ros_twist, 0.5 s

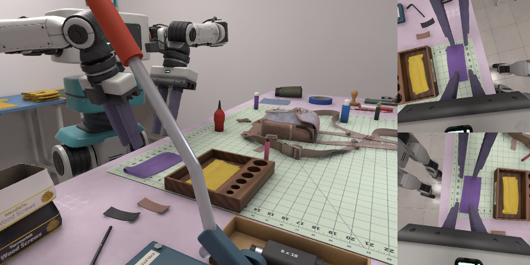R 506 -198 75, -4 34 -94, 99 14 1, 30. L 491 -94 75, 5 -34 -94, -99 -14 0, 30. Base. Camera 1060 -542 291, -66 69 -30, 72 70 0

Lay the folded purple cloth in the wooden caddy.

right_twist: {linear: {x: -0.003, y: 0.000, z: -0.019}, angular: {x: 0.00, y: 0.00, z: 0.00}}
right_gripper: {position: 0.030}
left_twist: {linear: {x: -0.003, y: 0.000, z: -0.019}, angular: {x: 0.00, y: 0.00, z: 0.00}}
left_gripper: {position: 0.030}
cmd_vel: {linear: {x: 0.000, y: 0.000}, angular: {z: 0.000}}
